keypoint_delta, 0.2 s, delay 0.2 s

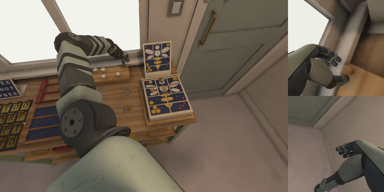R 519 357 -71, 0 100 0, 73 0 69, 81, tips 13 -10 103, 18 89 104, 3 90 105, -11 90 102. L -136 629 670, -2 100 0, -29 -1 -96, 31, tips 13 -17 104, 20 -61 105, 5 -61 105, -9 -34 55. Base. Head 47 58. Camera 716, 0 85 52, 100 0 0

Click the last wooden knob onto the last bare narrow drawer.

R500500500500500501500500501 L501519499500501497503501506t500500500i500500500m500500500r500500500 B500500500 E500500
